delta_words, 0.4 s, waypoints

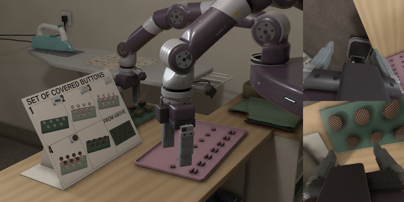R -94 626 1775, -1 100 1, 60 0 80, 94. L 57 464 986, 0 100 0, -33 0 95, 94. Base. Camera 1503, 0 33 94, 100 0 0

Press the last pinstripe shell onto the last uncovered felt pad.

R right 17 up 83 away 4 tipaway 0 L right 0 tipaway 0 B500500501
